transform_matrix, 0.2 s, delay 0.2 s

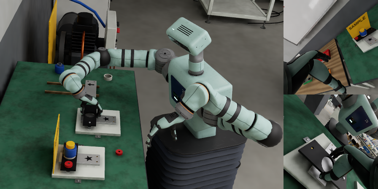R 491 -149 46, 0 0 -100, -94 35 1, 53, tips 13 7 104, 18 72 105, 3 73 105. L 437 400 291, 0 0 -100, -100 0 0, 81, tips 13 10 103, 18 -89 104, 3 -90 105. Base. Camera 1063 1372 1121, -41 -76 -50, -91 40 13
right matrix: -0.346 -0.938 -0.005 0.491 -0.938 0.346 0.002 -0.149 -0.001 0.005 -1.000 0.046; gripper: 0.053; thumb: 0.013 0.007 0.104; index: 0.018 0.072 0.105; middle: 0.003 0.073 0.105
left matrix: 0.002 -1.000 0.002 0.437 -1.000 -0.002 -0.002 0.400 0.002 -0.002 -1.000 0.291; gripper: 0.081; thumb: 0.013 0.010 0.103; index: 0.018 -0.089 0.104; middle: 0.003 -0.090 0.105
base: 0.000 0.000 0.000

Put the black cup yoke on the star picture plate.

right matrix: -0.346 -0.938 -0.004 0.491 -0.938 0.346 0.003 -0.150 -0.001 0.005 -1.000 0.037; gripper: 0.038; thumb: 0.014 0.025 0.102; index: 0.017 0.060 0.104; middle: 0.003 0.067 0.104
left matrix: 0.002 -1.000 0.002 0.437 -1.000 -0.002 -0.001 0.400 0.001 -0.002 -1.000 0.291
